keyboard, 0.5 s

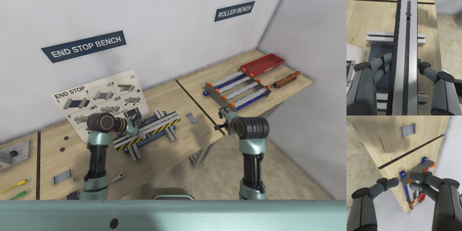R 248 535 356, 2 77 64, -31 -60 74, 20, tips 0 -19 130, 12 18 130, -12 18 131. L -126 571 324, 53 78 32, 50 2 -86, 45, tips 0 32 145, 12 -31 147, -12 -31 147. Base. Head 0 54. Camera 1572, 0 81 58, 100 0 0

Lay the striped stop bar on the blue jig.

L> f6 x15
